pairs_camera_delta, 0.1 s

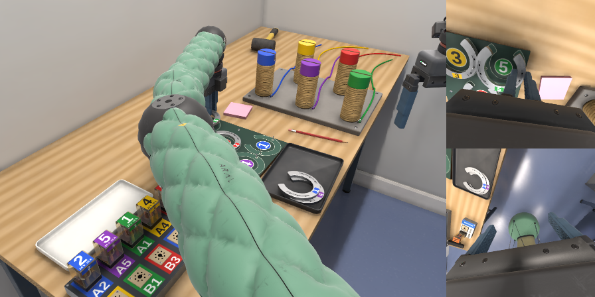R 376 -55 642, -1 81 59, 99 -7 12, 110. L -37 -120 1094, -1 81 58, 54 -49 69, 16. Camera 592, 1 -81 -59

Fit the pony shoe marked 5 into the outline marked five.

R: position x=+0 y=+0 z=+0 | L: position x=+0 y=+4 z=+4 rotation rx=+0.0 ry=+0.0 rz=+0.0 grip=-16
